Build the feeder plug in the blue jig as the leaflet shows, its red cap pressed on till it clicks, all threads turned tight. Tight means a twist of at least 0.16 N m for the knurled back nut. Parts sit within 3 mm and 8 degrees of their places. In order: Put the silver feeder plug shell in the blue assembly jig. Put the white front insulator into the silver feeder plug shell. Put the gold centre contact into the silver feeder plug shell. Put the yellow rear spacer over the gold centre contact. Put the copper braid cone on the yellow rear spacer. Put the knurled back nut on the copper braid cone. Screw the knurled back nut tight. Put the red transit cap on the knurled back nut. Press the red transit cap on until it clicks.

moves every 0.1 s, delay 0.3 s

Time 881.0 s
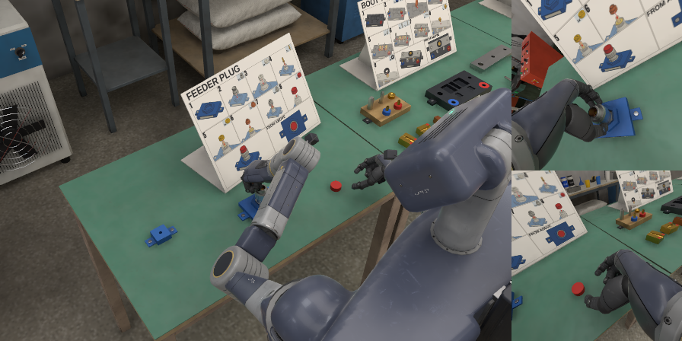C545 R567750491431570516523500597027t516518624i515576625m506543575r490540566l479539559e609750388 L502749477500600501587500450036t515479625i524428625m506428625r491459559l479459553e492718394

L499499498500519500500t504461483r500500497e483508490
L499499498499536500500t504463485i498520494m499520492r500500497l501499498
L499500498499547500500t503466487i498519495m500519493r500500497l500499498
L499500498500551500500t502469488i499517495m501516494l500500498e466515470
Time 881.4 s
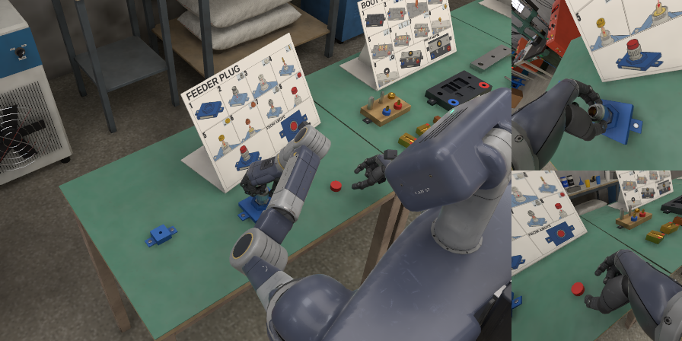C545 R567750492431570516523500597027t516518624i515576625m506543575r490540566l479539559e609750388 L502749477499600501597501477030t515474624i524430625m506429625r490460563l479461557e499714399

L500499499500551500500t500474491i499513497m501512496r500499497l500500498
L500500499500551500500t499481494i499509498m501509497r500499497l500499498
L500499499500551499500t498486496i499506498m501506498l500499498
L500499499500550499500t498490498i499504499m501505499r500499498e480494488
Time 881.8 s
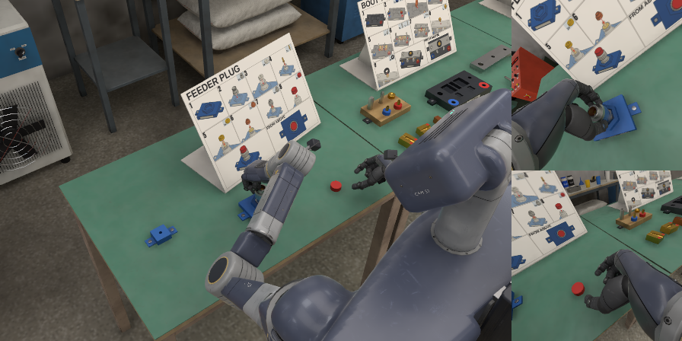C545 R567750491431570516523500597027t516518624i515576625m506543575r490540566l479539559e609750388 L502749477499600500564500423029t517475624i523431625m505430625r490460560l479460554e485721388

L500499499501549500500t498489498i499505499l500499499
L500499499501549500500t500482495i499508498m500509497r499498499
L500499500500549499500t501475493i499511498m500512496
L500500500499550499500
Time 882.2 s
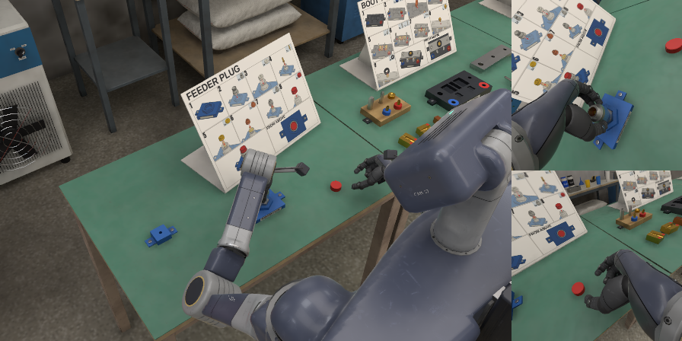C545 R567750491431570516523500597027t516518624i515576625m506543575r490540566l479539559e609750388 L502749477499600499493499400031t515476624i524430625m506429625r490459557l479459552e476721380

L500499500500548499500t500482495i499508498m500508497
L501499500500536499500t500495499i499502499m500502499
L502499500500523499500t500501500i499499500m500499500r500501500
L501499499500512500500t499502500i500497500m500497500
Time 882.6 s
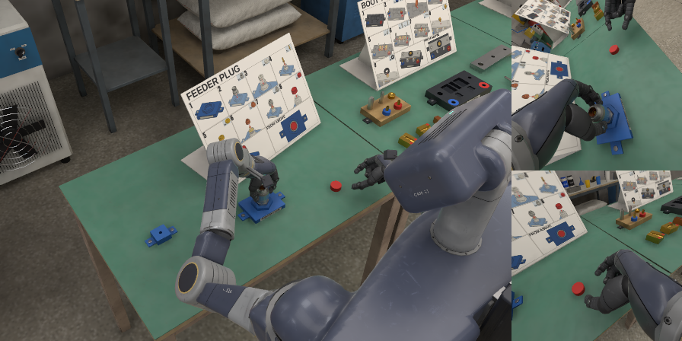C545 R567750491431570516523500597027t516518624i515576625m506543575r490540566l479539559e609750388 L502749476499600500427499432030t515476624i524431625m507430625r490457556l478458551e474713386

Li500498500
L501499499500500500500
Li500501500m499500500
L501499498500498500500m500501500
